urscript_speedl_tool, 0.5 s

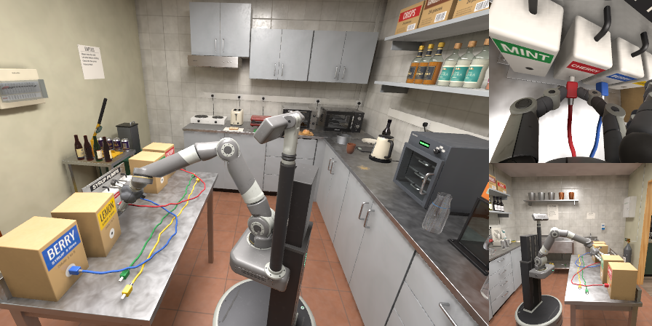R -596 662 1024, -59 74 34, 6 -38 92, 14, tips 0 -18 174, 30 126 155, 0 20 177, -30 126 155. Base. Camera 736, 2 37 93, 100 -4 0

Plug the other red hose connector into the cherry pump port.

speedl(in_tool([0.010, 0.000, 0.010, 0.00, 0.00, 0.00]), a=5)
rq_move(255)
set_thumb([0.000, 0.000, 0.000])
set_index([0.000, 0.000, 0.000])
set_middle([0.000, 0.000, 0.000])
set_ring([0.000, 0.000, 0.000])
set_base([0.000, 0.000, 0.000])
